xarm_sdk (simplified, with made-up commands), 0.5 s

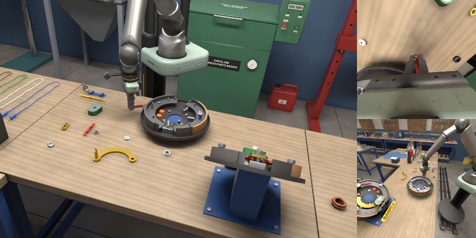R 333 -403 849, 1 0 -100, -96 28 0, 12. Base. Camera 1275 -892 1507, -65 51 -56, 58 81 7
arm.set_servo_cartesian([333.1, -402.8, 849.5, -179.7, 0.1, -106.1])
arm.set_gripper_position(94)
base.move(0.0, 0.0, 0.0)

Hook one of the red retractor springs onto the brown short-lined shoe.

arm.set_servo_cartesian([348.6, -399.7, 908.4, -179.7, 0.1, -106.1])
arm.set_gripper_position(1)
base.move(0.1, 0.1, 0.0)
